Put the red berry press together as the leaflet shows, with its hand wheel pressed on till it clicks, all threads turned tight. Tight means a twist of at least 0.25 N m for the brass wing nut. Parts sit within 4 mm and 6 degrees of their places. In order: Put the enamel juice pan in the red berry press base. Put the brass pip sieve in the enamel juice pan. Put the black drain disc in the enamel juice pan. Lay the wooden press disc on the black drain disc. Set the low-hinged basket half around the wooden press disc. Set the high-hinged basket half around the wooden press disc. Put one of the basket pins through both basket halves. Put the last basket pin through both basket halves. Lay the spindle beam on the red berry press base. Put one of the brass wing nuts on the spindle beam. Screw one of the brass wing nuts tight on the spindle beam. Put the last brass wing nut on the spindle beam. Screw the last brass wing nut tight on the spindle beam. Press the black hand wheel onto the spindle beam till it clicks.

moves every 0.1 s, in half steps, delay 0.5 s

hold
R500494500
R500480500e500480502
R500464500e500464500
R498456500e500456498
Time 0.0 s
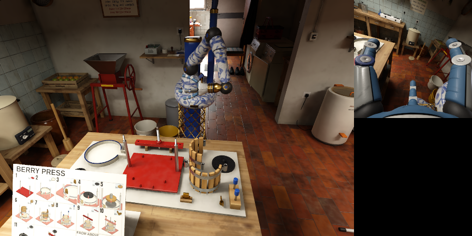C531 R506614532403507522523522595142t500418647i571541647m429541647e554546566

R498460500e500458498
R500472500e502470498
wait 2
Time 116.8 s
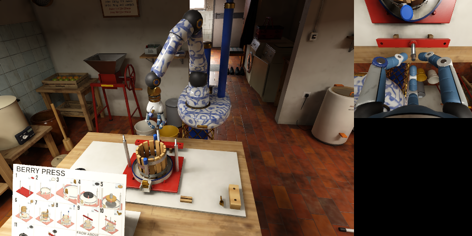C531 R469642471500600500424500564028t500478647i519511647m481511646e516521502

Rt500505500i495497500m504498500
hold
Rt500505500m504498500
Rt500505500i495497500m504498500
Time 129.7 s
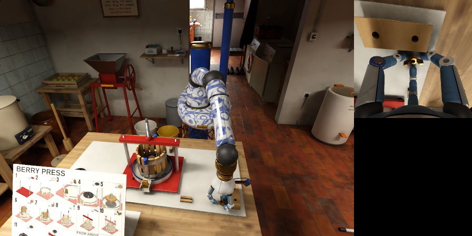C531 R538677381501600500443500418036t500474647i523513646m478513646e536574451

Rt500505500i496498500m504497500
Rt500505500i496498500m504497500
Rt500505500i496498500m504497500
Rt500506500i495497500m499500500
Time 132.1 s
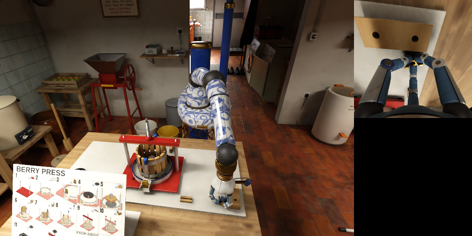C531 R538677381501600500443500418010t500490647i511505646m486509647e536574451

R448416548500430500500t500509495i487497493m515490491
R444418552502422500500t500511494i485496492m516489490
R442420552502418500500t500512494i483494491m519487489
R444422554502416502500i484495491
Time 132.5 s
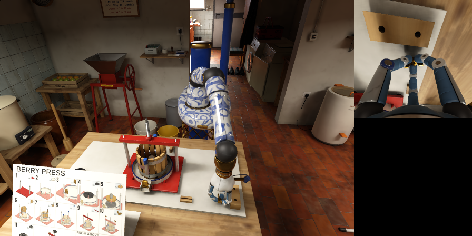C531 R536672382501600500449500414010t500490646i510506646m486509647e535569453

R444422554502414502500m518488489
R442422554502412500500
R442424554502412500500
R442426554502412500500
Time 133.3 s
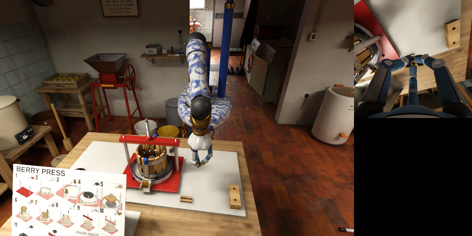C531 R515639403500600500553500415009t500491646i510506646m485509647e517538475

R456484540500444500500
R474516524500466500500
R490520508502484500500
R498508502t500509495i487497493m518490489
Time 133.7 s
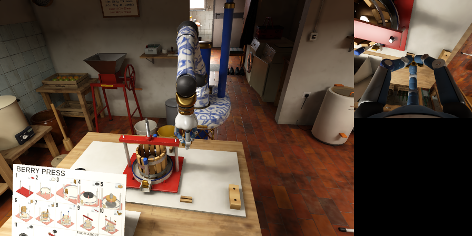C531 R503624414500600500593500464009t500491646i510506646m485509647e510529489

Rt500507496i489498495m515491491
hold
Rm516491491
R498504502
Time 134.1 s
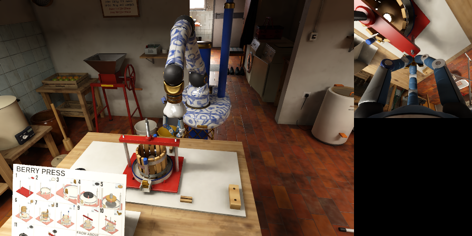C531 R493619423500600500600500504009t500491646i510507646m485509647e507525497

R496508504
R496510504
R498510502
R498512502
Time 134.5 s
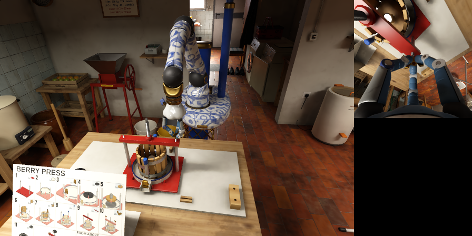C531 R493620423500600500600500507010t500491646i510507646m485509647e507525496

R498512502
R500512500
R500512500
R500512500t500508496i487497494m518490490
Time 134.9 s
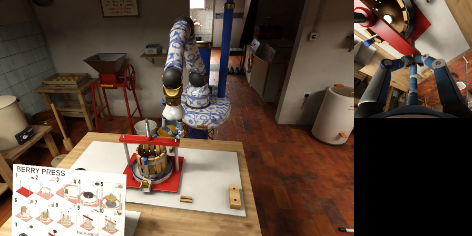C531 R493622424500600501600500507010t500491646i510507646m486510647e506525496

R500510502t500507497i488498495m517491491
R500498500t500509495i486497493m518490489
R500498500t500510495i485497493m519490489
hold
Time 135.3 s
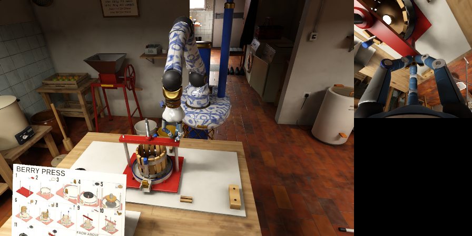C531 R492624424500600500600500507010t500491646i510507646m486510647e506526496

Rm519490489
hold
hold
R502500504500548500500t500508496i488498494m517491490
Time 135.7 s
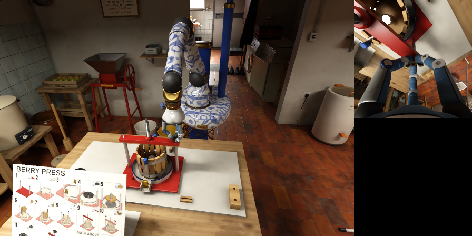C531 R492625424500600500600500506010t500490646i510507646m485509647e505526495

R504500504500598500500t500507497m516492491
R506500504500618500500t500507496m517490490
R506500502500620500500t501509495i485498493m518489489
R506500502500620498500t501510495i484498492m520488488
R506500500500620498500t501511494i483498491m520488487
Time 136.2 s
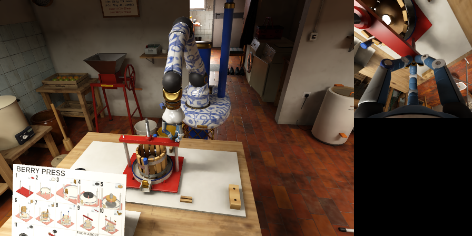C531 R492625424500600500600500503010t500491646i510507646m486510647e505526495

R506500498500620500500
R506500498500620500500i483498492
R504500496500620498500
R502500496500620498500i484499492m520487487
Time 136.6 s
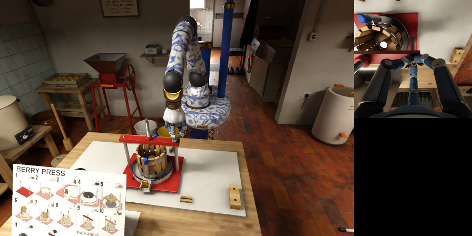C531 R493625424500600500568500427009t500491646i511506646m486510647e510525495

R502500496500620500500
R500500496500612500500
R500500498500572500500
Rt501510495i483500492
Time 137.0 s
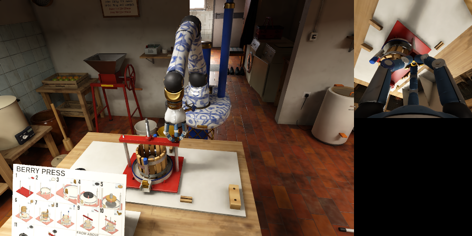C531 R494625424500600500488500401009t500491646i510506646m486510646e514525493

Rt501508496i485500493m517488489
Rt501506497i488500495m515489491
Rt501505498i491498496m512491494
Rt500502499i496500499m504497498
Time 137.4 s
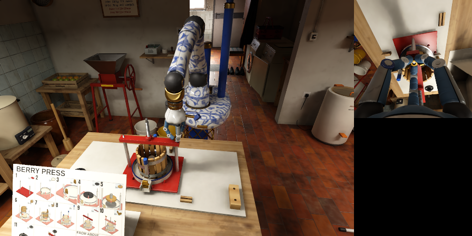C531 R494625423500600500419500441009t500491646i511506646m487510646e518525492

Rt500500499i500501500m500501500
Rt500499500i501501500m499501500
Rt500498500i501501500m499501500
Rt500498500i502502500m498501500
Rt500492500i505504500m495502500
Rt500486500i511508499m490504499
Rt500483500i516511499m487505499
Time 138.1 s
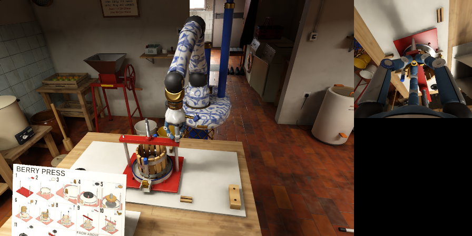C531 R494625423500600499417500444013t500490646i512506647m485512647e519525492

Ri514510500m490503500
Rt500493500i506504500m496501500
Ri500500501
Rm501499500
R492496494
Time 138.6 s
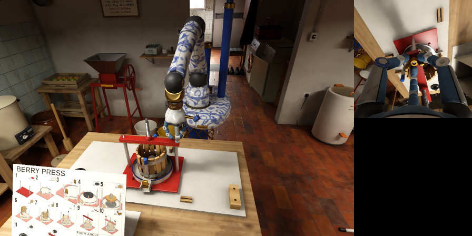C531 R494626423500600500417500444029t500479646i519511646m479514646e519525492

R486492490500502500500
R484492490i500499500
R488494488500500500500
R492496474500492500500
R494500460500484500500
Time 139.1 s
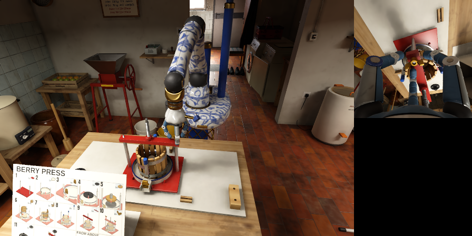C531 R494626423500600500417500444047t500469646i528517647m472516646e519525491

R482502462500480500500
R468500476500480500500
R464500496500480500500
R466500514500480502500
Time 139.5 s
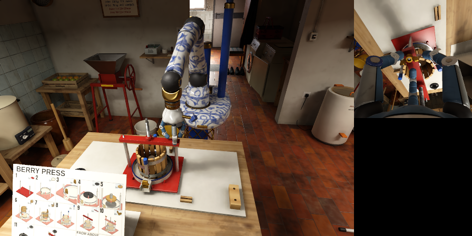C531 R491624421500600500417500445046t500469646i527516647m473516646e517526490

R476500534500478502500t500503500
R494500544500478500500
R516500540500478500500
R538502524500478500500t500497501
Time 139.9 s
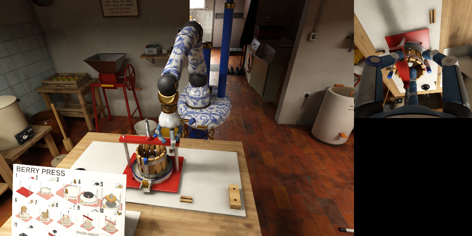C531 R488624414501600500424501435047t500467647i527515647m473516646e515530484

R548500502500478500500t500495501
R546500482500480500500
R530500466500480500500t500495501
R514500456500480500500t500497501
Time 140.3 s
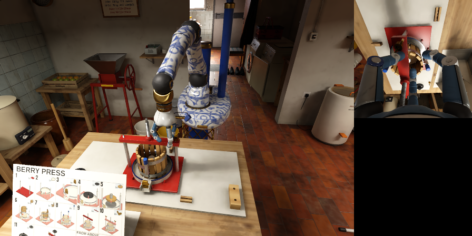C531 R484624419500600500435500424044t500473646i527515647m473516646e513529487

R494502458500480500500
R476502468500480500500t500502500
R464500488500480500500t500505499
R460500508498480502500t500506499
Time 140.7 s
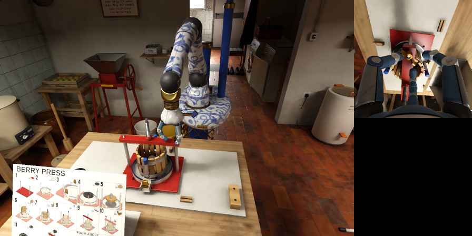C531 R492624420500600500447500415046t500470646i527515647m473516646e515527490

R464502532498480502500t500506499
R482500544500478500500t500503499
R510502542500478500500t500499500
R532502532500478500500
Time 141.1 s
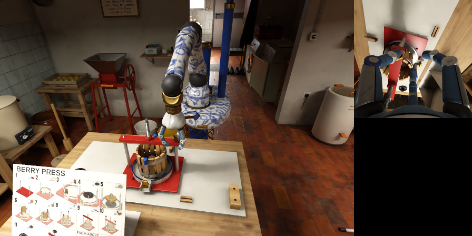C531 R492624412501600501461501408050t500463648i527515647m473516646e514531484

R546500514500478500500t500494501
R548500492500480500500t500494501
R538500472500480500500t500495501
R522500460500480500500
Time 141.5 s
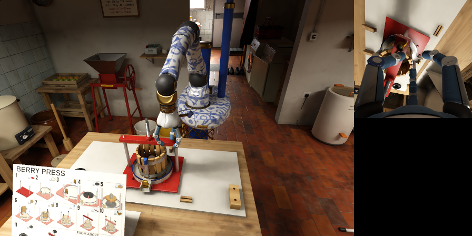C531 R487624416500600500474500403043t500474646i527515647m473515646e511529487

R498500460500480500500
R480500466500480500500t500503500
R468500484500480500500t500505499
R456502504498480500500t500506499
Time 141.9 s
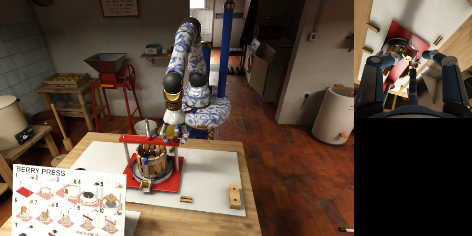C531 R494625420500600500489500401046t500469646i527515647m473515646e514527490

R464502526498480500500t500504499
R478500540498480502500
R506502544500478500500t500498501
R528502538500478500500t500495502
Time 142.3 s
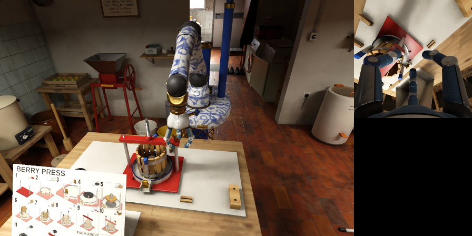C531 R497624412500600501504501400050t500464647i527515647m473515646e513531485

R544500522500480500500t500494502
R548500502502480500500t500494502
R542500480502480500500
R528500466500480500500
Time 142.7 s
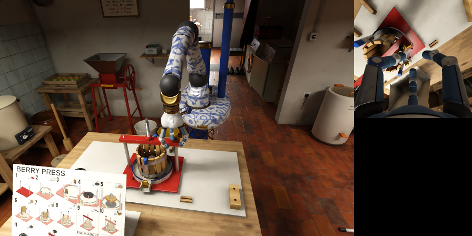C531 R490625416500600500518500402043t500474645i527515647m473515646e511529487

R506500462500480500500t500502499
R486500466500480500500t500504499
R468502478498480500500t500506498
R452500494498480500500t500506499
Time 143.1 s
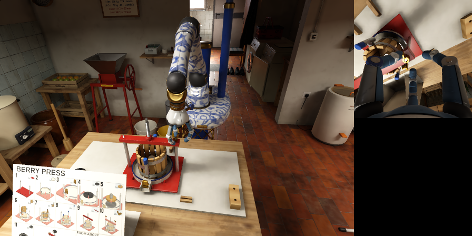C531 R497625420500600500533500406047t500467647i527515647m473515646e513526491

R460502520498478500500t500503499
R476502538500478500500
R500502546500480500500t500496501
R516500540500482500500t500494502
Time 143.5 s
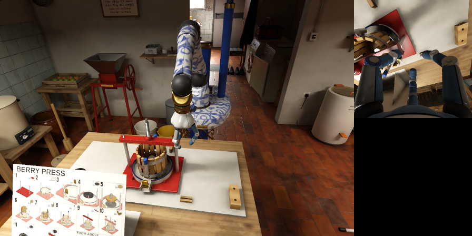C531 R501625414500600501547501412049t500465648i527515647m473515646e512530486

R508500516500488500500t500494502
R492500494t500495501
R486500488
Rt500500499
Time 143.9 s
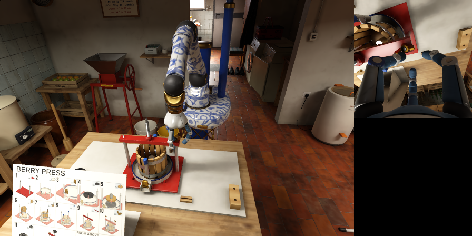C531 R494625416500600500559500420042t500475645i527515647m473515646e509529489

Rt500502500
hold
R500500500500502500500t500502500i497499500m502499500
R498498500500510500500t500507500i492496500m507496500
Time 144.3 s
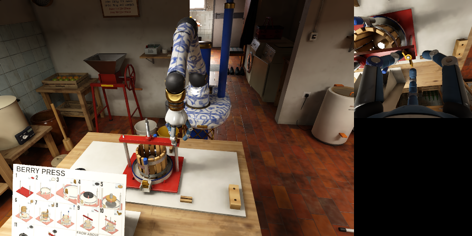C531 R495625420500600500567500425047t500468647i527515647m473515646e510527491

R496498500500520500500t500506500i495497500m509495500
R494498502500526500500t500505500i495497500m504498500
R494500504500526500500t500505500i496497500m504498500
R494500506500526500500t500504499i495497498m503498499
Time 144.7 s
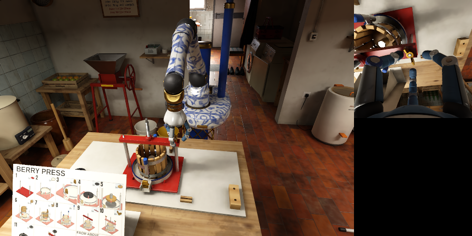C531 R494625419500600500566500425046t500469647i527515647m473515646e509528491

R496500506500526500500t500502500i498499500m502499500
R496500504500524500500t500503499i495498499m504498499
R496500506500524500500t500508497i490495496m509495496
R496500506500526500500t500502499i498499499m502499499
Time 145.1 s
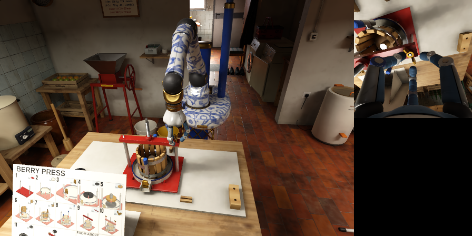C531 R493625419500600500557500418033t500475647i521512647m480512646e510527491

R498498506500532500500t500498501i503501501m497501501
R496498506500560500500i505502502m495503503
R494500508500594500500t500496502
R496500510500612500500i502501501
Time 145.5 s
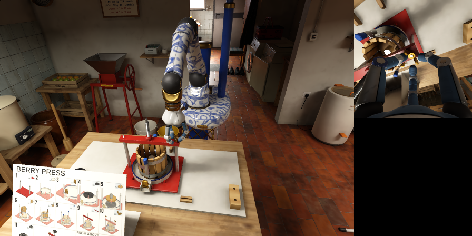C531 R492625421500600500540500409025t500479646i518510646m482510646e511527491

R500500512500614500500
R502500512500614500500
R504500510500616500500i499500499
R504500508500614500500t500498501
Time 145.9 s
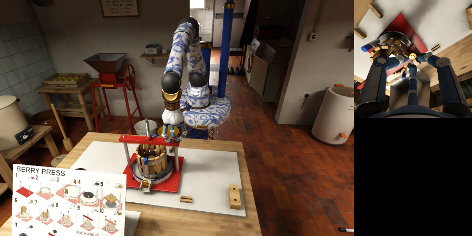C531 R491625422500600500513500401023t500481646i518510646m483510646e512526492

R506500508500610500500i498500499
R506500504500592500500t500498501i497500499
R506500502500572500500i496500499
R504500502500560500500
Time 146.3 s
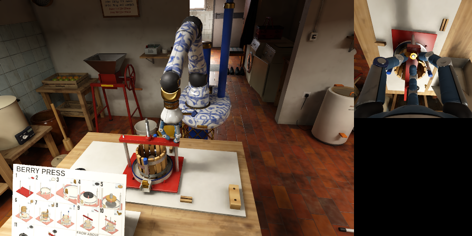C531 R491625424500600500436500423026t500480646i520511647m482510647e516526492

R504500502500558500500i495499499
R506500500500558500500i495500499
R504500500500558500500t500501499i494500499
R504500500500558500500t500502499
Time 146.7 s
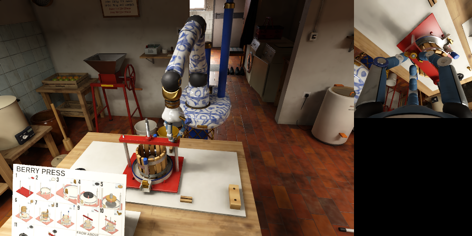C531 R492625426500600500401500489027t500478647i521511647m482510647e520525492

R504500500500558500500i492500498
R504500498500558500500t500502499
R502500498500558500500i489500497
R502500496500558500500t500502499e504500498
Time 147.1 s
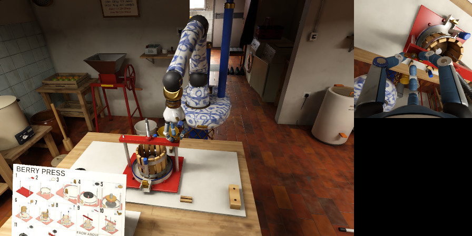C531 R493625426500600500405500532029t500477648i521510647m482510647e522525492

R500500496500558500500t500502499i486501496
R496500496500546500500t500502499i484500496
R498500500500490500500t500502499i482500495
Ri480500495
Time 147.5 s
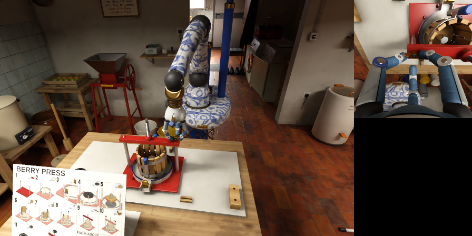C531 R494625426500600500426500567029t500478647i523510648m482510647e525525491

Rt500502499i480500494
Ri480500494
Ri479500493
R498500502500498498500t500499499i481502493m497502500
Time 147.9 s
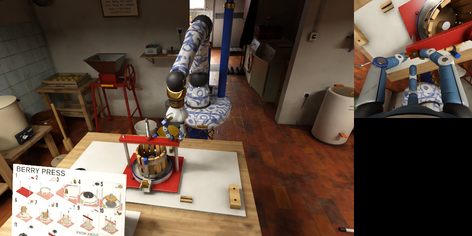C531 R496625426500600500455500589031t500479647i527509648m482510647e526525491

R492500502500476498500t500497499i482503493m496502500
R488494502500458498500
R492468500500466500500t500497500i484503494
R498434502500488500500i488503495
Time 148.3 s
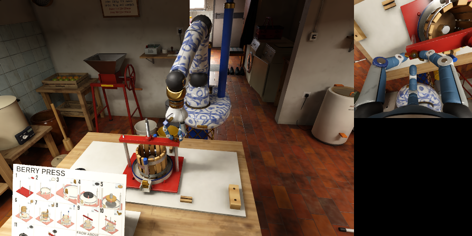C531 R495625426500600500445500583029t500479647i523510648m482510647e526525491

R502404502498510500500i490501496
R504394500500522500500i506499502
R506392500502528500500i513498505
R506396500502528500500t500500501i513499505
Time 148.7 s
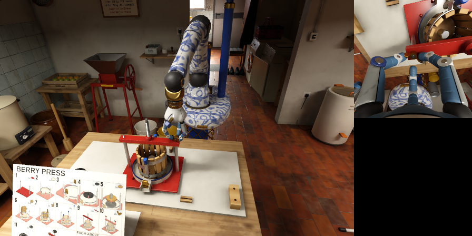C531 R494625426500600500431500573030t500476646i518511646m479512647e524525491

R506414500500522500500
R504434500500514500500i504500501
R502464500
R500488500502502500500
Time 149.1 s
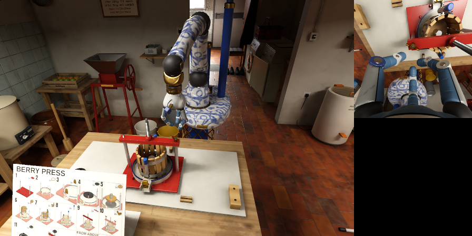C531 R494608426500600500432500574028t500474646i508514642m478512647e525522497

R500498498
hold
hold
hold
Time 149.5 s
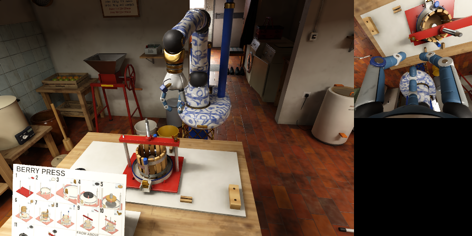C531 R495589426500600500445500583034t500474647i521513647m478512647e526520501

B500496500
B500490500
B500482500
B500475500
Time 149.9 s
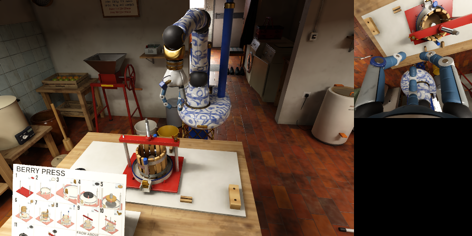C531 R495587426500600500446500584034t500474647i522513647m478512647e526520501

B500468501
B500462501
B500457500
B500452500
B500448501
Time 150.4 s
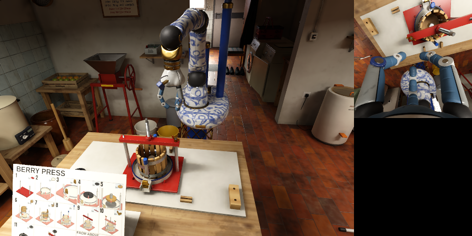C531 R492587426500600500446500584034t500474647i522513647m478512647e522520501

B500444501
B499442500
B499440500
B500440501
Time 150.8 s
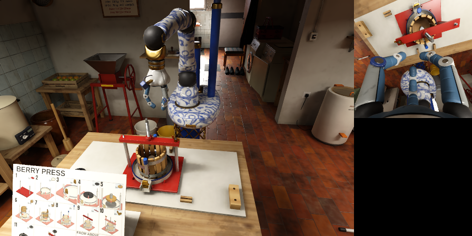C531 R476587429500600500445500584034t500474647i522513647m478512647e507520504

B500440501
B500442500
B500444500
B500447501
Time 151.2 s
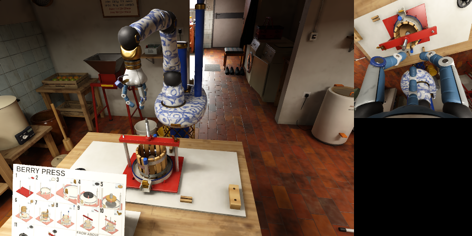C531 R454588432500600500445500584034t500474647i522513647m478512647e484520508

B500451501
B500456500
B500462500
B500469500
